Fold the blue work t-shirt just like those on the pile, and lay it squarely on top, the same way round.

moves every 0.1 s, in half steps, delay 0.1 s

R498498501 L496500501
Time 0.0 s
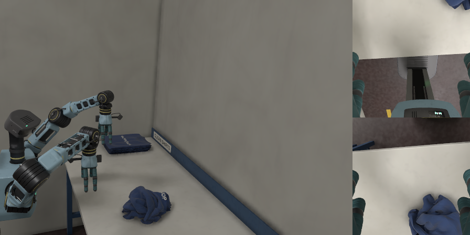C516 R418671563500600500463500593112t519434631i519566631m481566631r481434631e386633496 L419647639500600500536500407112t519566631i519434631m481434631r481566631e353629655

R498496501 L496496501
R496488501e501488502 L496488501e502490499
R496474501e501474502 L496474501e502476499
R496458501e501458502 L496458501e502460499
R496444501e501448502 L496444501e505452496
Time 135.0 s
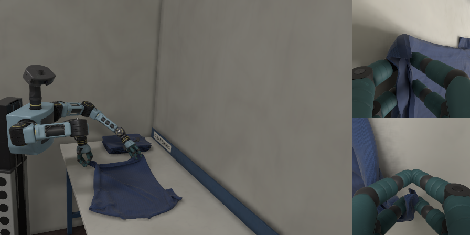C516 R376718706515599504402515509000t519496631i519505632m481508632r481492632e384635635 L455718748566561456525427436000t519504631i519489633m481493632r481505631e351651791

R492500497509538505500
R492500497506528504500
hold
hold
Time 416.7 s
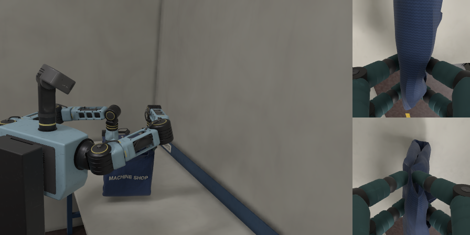C516 R479657639495598517524517405001t518491629i519507628m481510629r481492628e494603554 L430660627496598517524517405004t519509629i519489629m481491628r481509628e356616623

hold
Rm500469479
hold
hold
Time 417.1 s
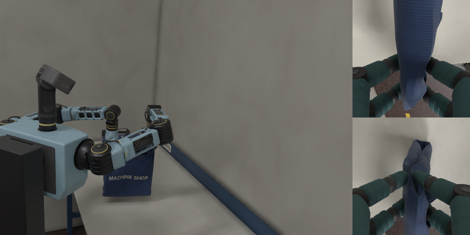C516 R479657639495598517524517405001t518491629i519507628m481510629r481492628e494603554 L430660627496598517524517405004t519509629i519489629m481491628r481509628e356616623

hold
hold
hold
hold
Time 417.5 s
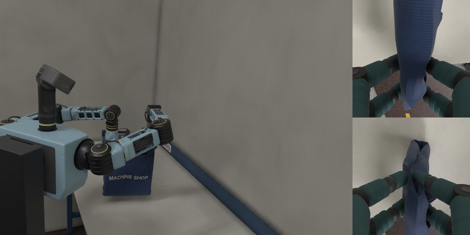C516 R479657639495598517524517405001t518491629i519507628m481510629r481492628e494603554 L430660627496598517524517405004t519509629i519489629m481491628r481509628e356616623

hold
hold
hold
hold
hold
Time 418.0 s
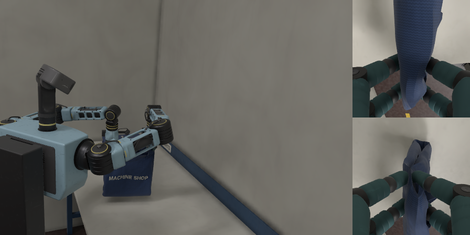C516 R479657639495598517524517405001t518491629i519507628m481510629r481492628e494603554 L430660627496598517524517405004t519509629i519489629m481491628r481509628e356616623

hold
R492492497506506500500 L492492507506506500500
R490486495513512501500 L487486516511512500500
R487482494518516502500 L483482522516516502500
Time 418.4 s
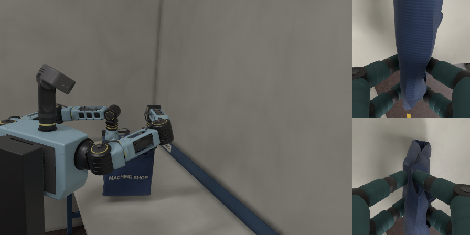C516 R479656639496598518523519404001t518491629i519507628m481510629r481492628e494603553 L430659628496598518523519405004t519509629i519489629m481491628r481509628e356616623

R484480493518518502500 L482480524518518502500
R484480493518518502500 L482480524519518503500
R485480495519520503500 L481480527520518503500
R483480496519518503500 L481480527520518503500
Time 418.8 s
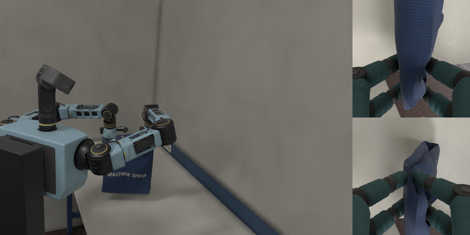C516 R477653639497596528514528405001t518491629i519507628m481509629r481491628e497601549 L427656632497596528514528405004t519509629i519489629m481491629r481508628e353614624

R483480496519518503500 L481480527520518501500
R484480493520518501500 L481480527518518502500
R483480494520518503500 L481480527518520502500
R479482495520518501500 L478482530520520501500
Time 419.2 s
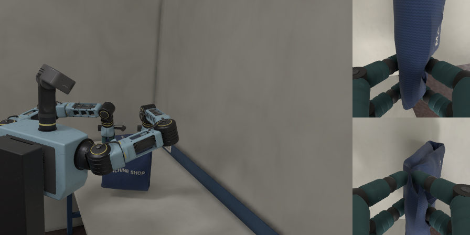C516 R475650638500592538503538408001t518491629i519507628m481509629r481491628e499600545 L424653637499592538504538408004t519509629i519489629m481490629r481508628e350612625

R473484498522518500500 L476486531522520500500
R470486499521520498500 L475488534523520497500
R468488500523520497500 L473488534523520497500i500532479
R468488500523520497500 L473488534523520497500
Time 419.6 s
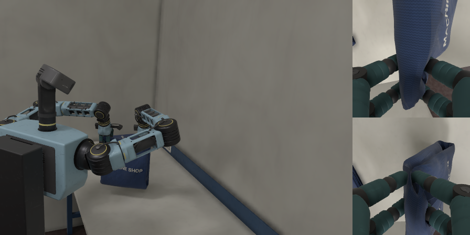C516 R472648639505587549494549413001t518490629i519507628m481509629r481491629e500599542 L421651642504587548494549413004t519509629i519489629m481490629r481508628e344611626

R468488500523520497500 L473488534523520497500e451492502
R468488500523520497500 L475488534523520497500
R468490500522520496500 L475488534522520496500
R468488500524520495500 L473488534522520496500
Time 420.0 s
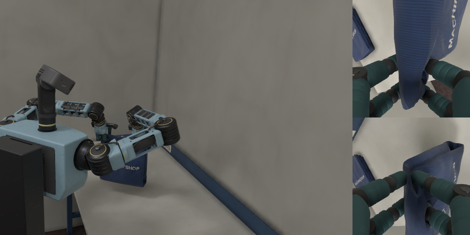C516 R467646639512580558485559421001t518490629i519507628m481509629r481491629e500598541 L417649648512581558486559421004t519509629i519489629m481490629r481508628e336610626

R468488500524520495500 L473490534522520496500
R462490498522520496500e482484520 L472490533522520496500
R457492494519520495500 L471492529521522494500
R453494491519522493500 L468494528519522493500
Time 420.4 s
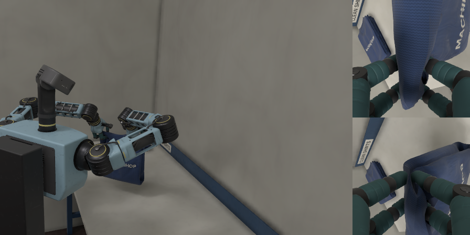C516 R462645639521572566479569431001t518490629i519507628m481509629r481491629e498596543 L414647654521573565479569430003t519508628i519489629m481490629r481508628e327610626

R451494489519522493500 L467494526519524493500
R451494489519522493500 L467494526519522493500
R451496489519522493500 L467494526519522493500
R453496489519522493500 L469494525516524492500
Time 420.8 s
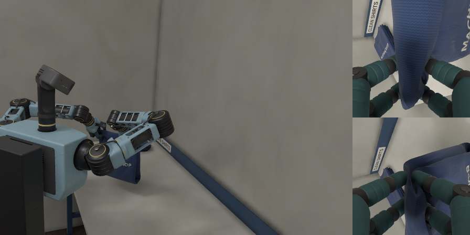C516 R455644638532565569474576441000t518490629i519507628m481509629r481491629e493593549 L409647659532565569474576441003t519508628i519489629m481490629r481507628e316612624

R455496490517522493500 L469496525516522492500
R467496492513516495500 L477496518513516495500
R481496495
hold
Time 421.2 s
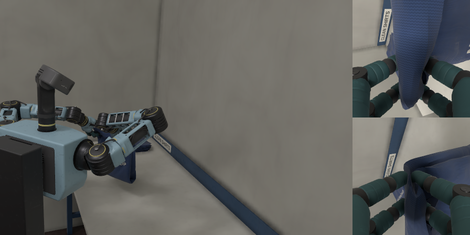C516 R448643637542557570471582451000t518490629i519507628m481509629r481491629e487592556 L404646663542558570471582450003t519508628i519489629m481490629r481507628e306615621

hold
hold
hold
hold
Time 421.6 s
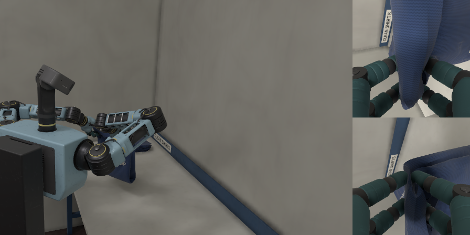C516 R448643637543557570471582451000t518490629i519507628m481509629r481491629e486592557 L405646663542557570470582451003t519508628i519489629m481490629r481507628e305615621

hold
R502498495 L503498497
hold
hold
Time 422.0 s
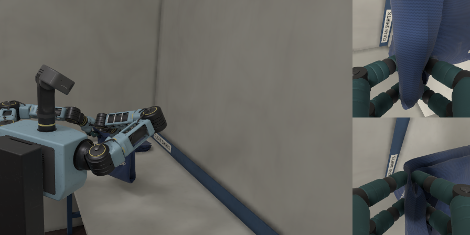C516 R448643637543557570471582451000t518490629i519507628m481509629r481491629e486592557 L405646664542557570471582451003t519508628i519489629m481490629r481507628e305615621

hold
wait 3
L500498496
Le499526503
Re501502502 L500498496500502500500e505560502
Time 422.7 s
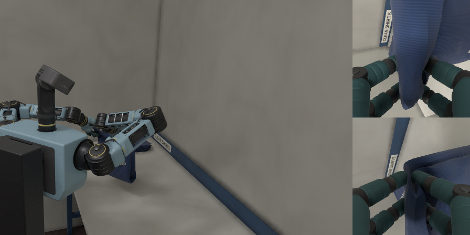C516 R448643637543557570471582451000t518490629i519507628m481509629r481491629e486592556 L405646663542557570471582451003t519508628i519489629m481490629r481507628e305615621

Le507590502
Le516606498
Le523612493
L499498498e534614489
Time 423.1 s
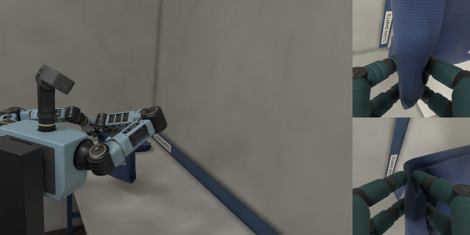C516 R448643637543557570471582451000t518490629i519507628m481509629r481491629e486592556 L405646663543558570470582451003t519508628i519489629m481490629r481507628e306626621

Le540616482
Le552620475
Le561622465
Le577622455
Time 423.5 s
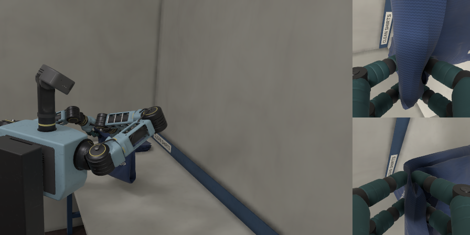C516 R448643637543557570471582451000t518490629i519507628m481509629r481491629e486592556 L405645663543558569470582451003t519508628i519489629m481490629r481507628e312644619

Le590616445
Le604610435
Le615598427
Le625584418
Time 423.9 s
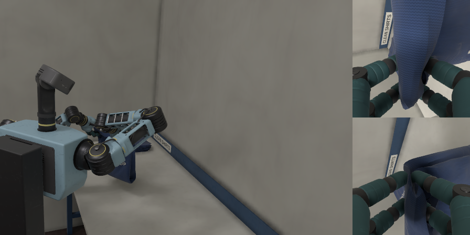C516 R448643637543557570471582451000t518490629i519507628m481509629r481491629e486592557 L405646663543558569470582451003t519508628i519489629m481490629r481507628e325663611

L501498497e631566412
L501498497e611544426
Le572522452
hold
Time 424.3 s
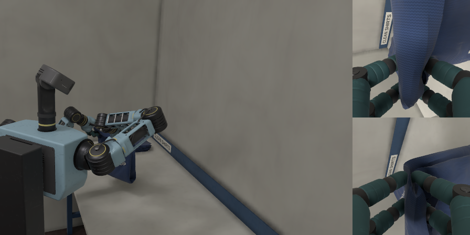C516 R448643637543557570471582451000t518490629i519507628m481509629r481491629e486592557 L405646663543558569470582451003t519508628i519489629m481490629r481507628e344675598

hold
L499496496502498499500
hold
hold
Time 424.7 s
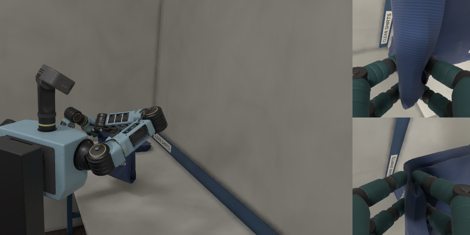C516 R448643637543557570471582451000t518490629i519507628m481509629r481491629e486592557 L405646663543558570470582451003t519508628i519489629m481490629r481507628e348676595

hold
L501498497
hold
hold
hold
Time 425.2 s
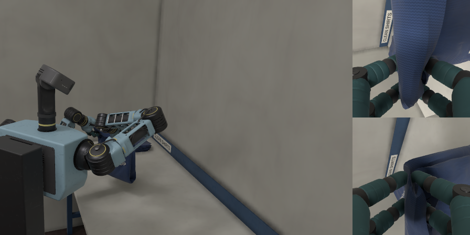C516 R448643637543557570471582451000t518490629i519507628m481509629r481491629e486592557 L405646663542557570471582451003t519508628i519489629m481490629r481507628e348676595

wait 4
B500501499
B502504498
B504508497
B506514495
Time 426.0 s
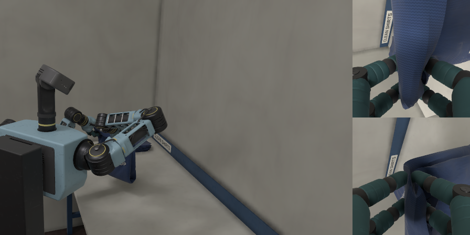C516 R448643637543557570470582452000t518490629i519507628m481509629r481491629e486592557 L405646664543557570470582451003t519508628i519489629m481490629r481507628e348676596

B507519493
B509524491
B512528489
B514533487
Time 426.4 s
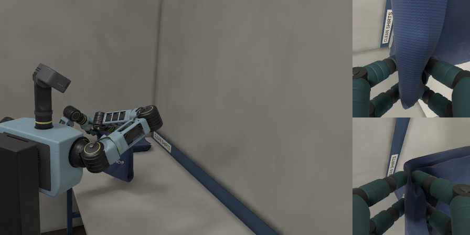C516 R444643642544557569469582452000t518490629i519507628m481509629r481491629e481592560 L402646670544557569469582452003t519508628i519489629m481490629r481507628e344676602

B516537486
B517541485
B519545483
B521549481
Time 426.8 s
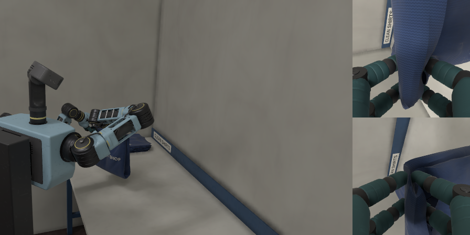C516 R438643652547557567467582454000t518490629i519507628m481509629r481491629e471592569 L396646682547557567467582453003t519508628i519489629m481490629r481507628e336676616

B523552480
B524555479
B525558477
B526561476
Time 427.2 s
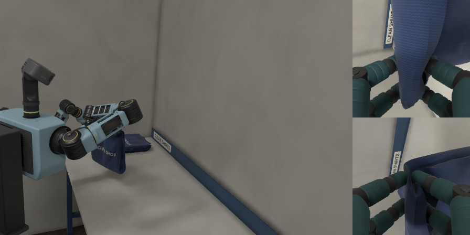C516 R429643667551557564465582456000t518490629i519507628m481509629r481491629e458592581 L389646699551557564465582455003t519508628i519489629m481490629r481507628e325676636

B527563475
B529565475
B530567474
B530568474
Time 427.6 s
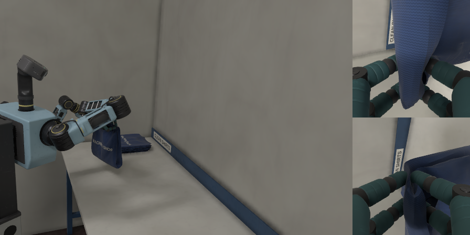C516 R420643685556557560461582458000t518491629i519507628m481509629r481491629e442592596 L383646719556557560461582458003t519508628i519489629m481490629r481507628e315676661

B530569473
B530570473
B530571473
B531570473
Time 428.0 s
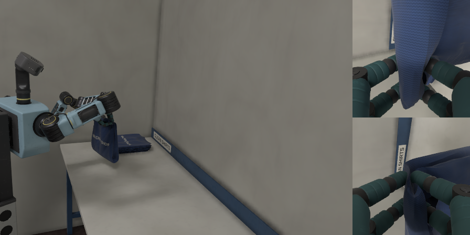C516 R411643705561557556458582462000t518491629i519507628m481509629r481491629e427592615 L377646742560557556458582461003t519508628i519489629m481490629r481507628e305676690

B531570473
B530569473
B529568474
B529566474
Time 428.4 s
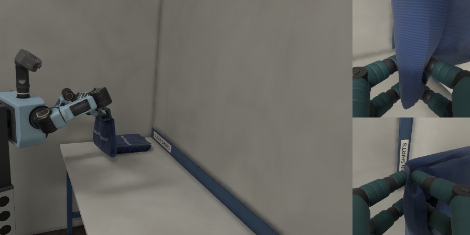C516 R404643726565557551455582465000t518491629i519507628m481509629r481491629e413592635 L373646766565557551455582464003t519508628i519489629m481490629r481507628e297676719

B528565475
B527563476
B526560477
B525557478
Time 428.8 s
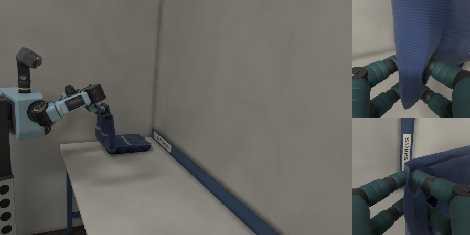C516 R399643746568557546453582468000t518491629i519507628m481509629r481491629e401592655 L371646788568557546453582468003t519508628i519489629m481490629r481507628e291676747

B524555479
B522552480
B521548481
B519544483
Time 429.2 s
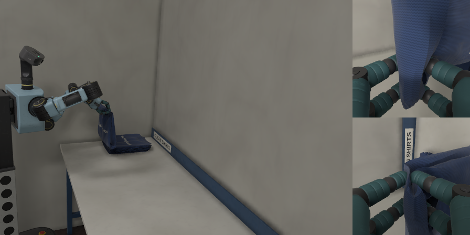C516 R397643763571557541451582471000t518491629i519507628m481509629r481491629e392592672 L371646807571557541451582471003t519508628i519489629m481490629r481507628e289676771

B517540485
B515536486
B513532488
B511527489
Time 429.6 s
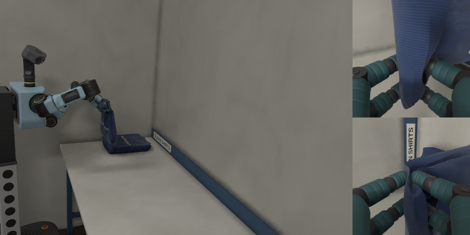C516 R395643775573557538450582473000t518491629i519507628m481509629r481491629e386592685 L372646820573557538450582473003t519508628i519489629m481490629r481507628e288676789

B510522491
B508517493
B505513495
B503508497
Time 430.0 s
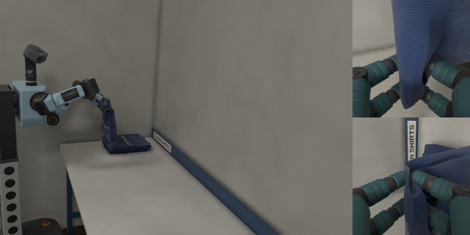C516 R395643782574557536449582475000t518491629i519507628m481509629r481491629e384592693 L372646827573557536449582474003t519508628i519489629m481490629r481507628e288676799

R498498494500500500500
hold
hold
hold
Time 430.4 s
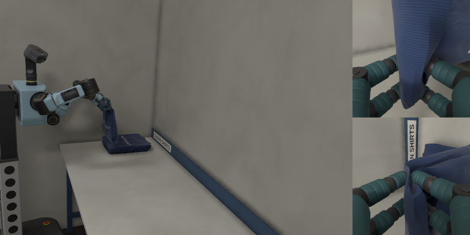C516 R395643782574557536449582475000t518491629i519507628m481509629r481491629e383592694 L372646828574557536449582474003t519508628i519489629m481490629r481507628e288676801

hold
hold
hold
hold
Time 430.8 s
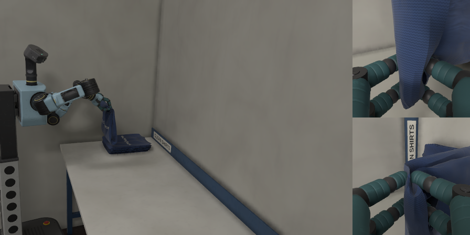C516 R395643782574557536449582475000t518491629i519507628m481509629r481491629e383592694 L373646828574557536449582474003t519508628i519489629m481490629r481507628e288676801

hold
hold
hold
hold
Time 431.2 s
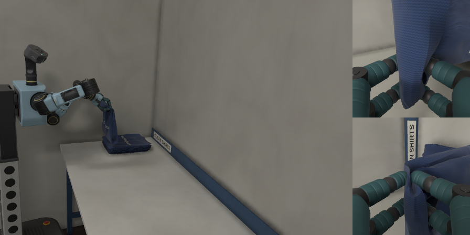C516 R395643782574557536449582475000t518491629i519507628m481509629r481491629e383592694 L373646828574557536449582474003t519508628i519489629m481490629r481507628e288676801

hold
L502490493500502500500e506492509
L510474483500506500500e515480526
L524454467500510500500e524460551
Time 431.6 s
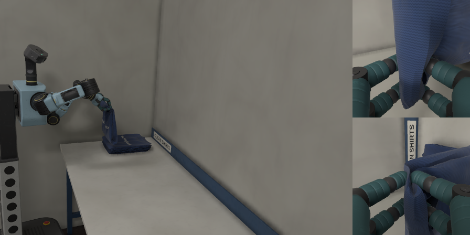C516 R395643782574557536449582475000t518491629i519507628m481509629r481491629e383592694 L373645827574557536449582475003t519508628i519489629m481490629r481507628e288676802

L536434449500516500500e531434578
L543426429502522499500e526406608
L538440423500524500500e503384632
L523474439500522500500e467374644
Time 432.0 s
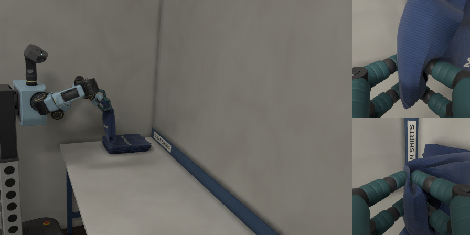C516 R395643782574557536449582475000t518491629i519507628m481509629r481491629e383592694 L379636819577557530447582480003t519508628i519489629m481490629r481507628e292667812

L496498501500500500500
hold
hold
hold
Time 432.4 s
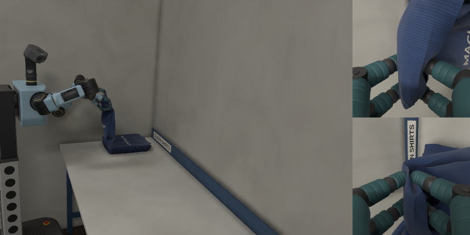C516 R395643782574557536449582475000t518491629i519507628m481509629r481491629e383592695 L380635817577557529446582480003t519508628i519489629m481490629r481507628e293663816

hold
hold
hold
hold
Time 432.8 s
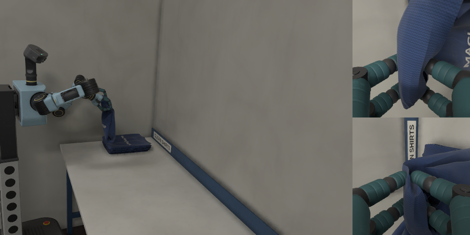C516 R395643782574557536449582475000t518491629i519507628m481509629r481491629e383592694 L380635817577557529446582480003t519508628i519489629m481490629r481507628e293663816

hold
hold
hold
hold
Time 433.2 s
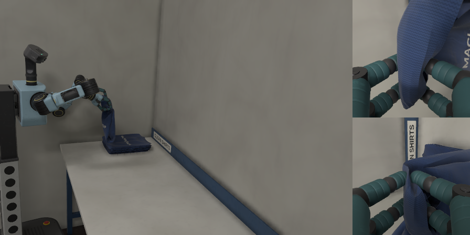C516 R395643782574557536449582475000t518491629i519507628m481509629r481491629e383592694 L380635817577557528446582480003t519508628i519489629m481490629r481507628e293663816

hold
hold
hold
hold
